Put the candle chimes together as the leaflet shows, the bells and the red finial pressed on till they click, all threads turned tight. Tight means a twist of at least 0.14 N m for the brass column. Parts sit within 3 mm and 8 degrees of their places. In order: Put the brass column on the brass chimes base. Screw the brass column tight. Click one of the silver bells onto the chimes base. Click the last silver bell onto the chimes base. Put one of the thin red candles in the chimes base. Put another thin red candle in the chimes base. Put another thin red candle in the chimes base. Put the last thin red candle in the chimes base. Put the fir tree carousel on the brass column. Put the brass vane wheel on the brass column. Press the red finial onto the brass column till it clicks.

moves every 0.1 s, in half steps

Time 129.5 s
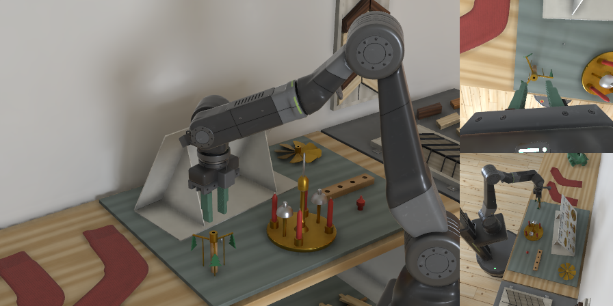C526 R488707597500600500566499575035e562600567

R491536488
R500518500
R502506501
hold
hold
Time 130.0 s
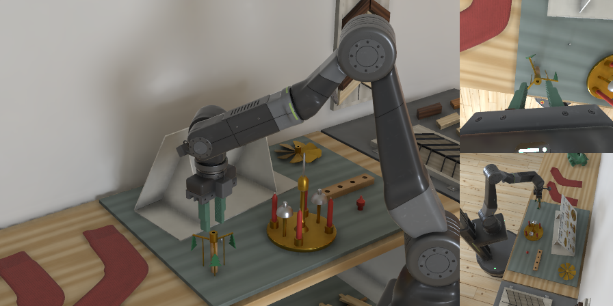C526 R487711596500600500565500576035e559601567

hold
hold
R503500502
R505500503
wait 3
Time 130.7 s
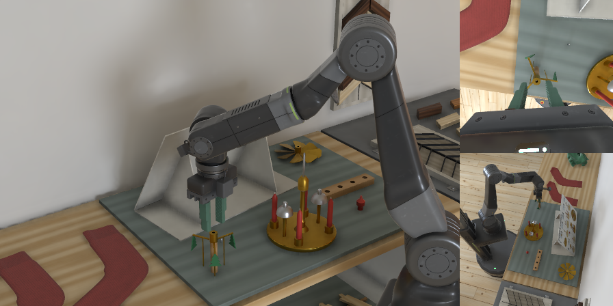C526 R488711597500600500565500576035e559601567

R501514498
R502530501
R502538501
R502534501
